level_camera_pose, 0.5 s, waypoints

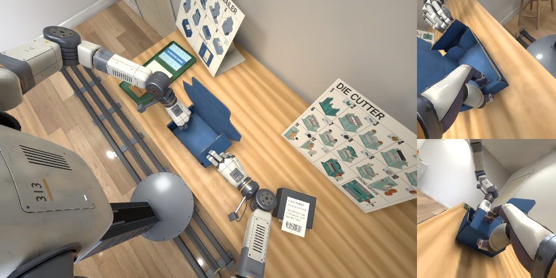R -22 709 138, -48 70 53, -47 -71 52, 49, tips 15 15 124, 23 79 125, 7 80 125, -10 40 66, -22 39 60. L -181 770 326, -10 99 13, -65 -17 74, 4, tips 16 -31 125, 22 -49 121, 7 -49 123, -10 -43 54, -22 -41 51. Base. Camera 798, -6 95 31, 100 7 0
R494677285452570553453429552049t500500500i500500500m500500500r500500500l500500500 L455692331490599513435483574004t500500500i500500500m500500500r500500500l500500500 B500500500

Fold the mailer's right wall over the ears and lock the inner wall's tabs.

R489680292457577548449436557050t500499500i500501500m499500500r500500499 L454696331489599511435484574000t504462483i499505498m498511494r500500502l501500500
